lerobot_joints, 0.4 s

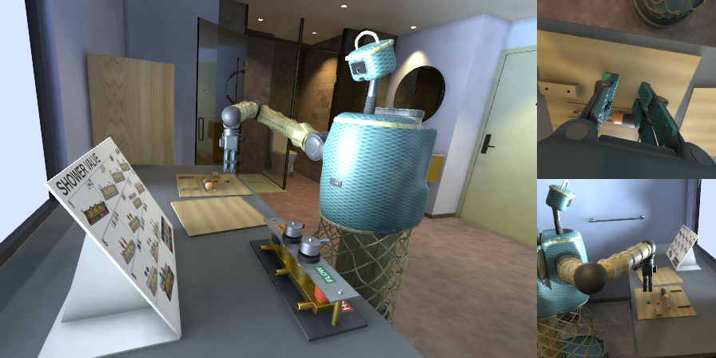R joints 170 75 18 135 -73 -84 71, 479 -387 90, 0 2 -100, 41 91 1, 34. Torso joints 495. Base. Camera 1075 662 364, -60 -76 -25, -80 60 9
{"j1.pos": 170.1, "j2.pos": 74.9, "j3.pos": 18.3, "j4.pos": 134.6, "j5.pos": -73.3, "j6.pos": -84.5, "j7.pos": 71.5, "grip.pos": 30, "t1.pos": 495.4, "forward.pos": 0.0, "left.pos": 0.0, "turn_left.pos": 0.0}

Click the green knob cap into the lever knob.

{"j1.pos": 162.7, "j2.pos": 88.1, "j3.pos": 27.3, "j4.pos": 134.6, "j5.pos": -81.5, "j6.pos": -95.7, "j7.pos": 69.7, "grip.pos": 30, "t1.pos": 497.8, "forward.pos": 0.0, "left.pos": 0.0, "turn_left.pos": 0.0}
